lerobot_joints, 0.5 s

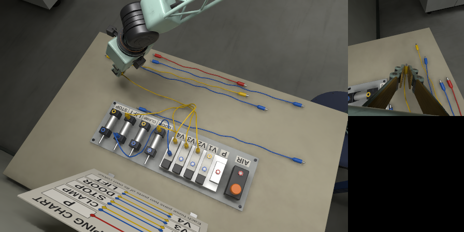R joints -27 64 57 -23 35 63, 1104 473 86, 48 0 -88, -30 -94 -16, 12. Torso joints 145. Camera 647 814 839, 22 -31 -92, -90 -42 -8
{"j1.pos": -27.3, "j2.pos": 64.4, "j3.pos": 57.5, "j4.pos": -22.6, "j5.pos": 34.5, "j6.pos": 63.1, "grip.pos": 7, "t1.pos": 145.5}

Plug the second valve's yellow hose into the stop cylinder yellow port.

{"j1.pos": -26.0, "j2.pos": 65.7, "j3.pos": 47.9, "j4.pos": 0.0, "j5.pos": 45.9, "j6.pos": 60.9, "grip.pos": 0, "t1.pos": 145.4}
